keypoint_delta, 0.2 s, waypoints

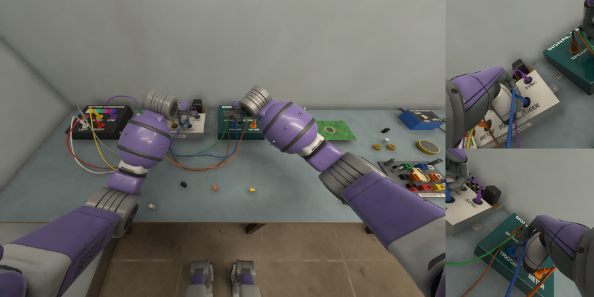R 56 453 458, -2 100 6, -15 -7 99, 0, tips 17 36 105, 19 55 108, 6 44 63, -10 42 56. L -152 457 455, 1 100 7, -1 7 -100, 1, tips 17 -35 105, 19 -57 107, 6 -45 66, -10 -42 59. Base. Head 0 55. Camera 1324, 0 82 58, 100 0 0

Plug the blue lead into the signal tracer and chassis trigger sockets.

R499502502503501491502501500t503522485i505478483m500501499r500500500 L501502502498500500498501491t503483490i504519489m500500500r500500500 B500500500 E501497
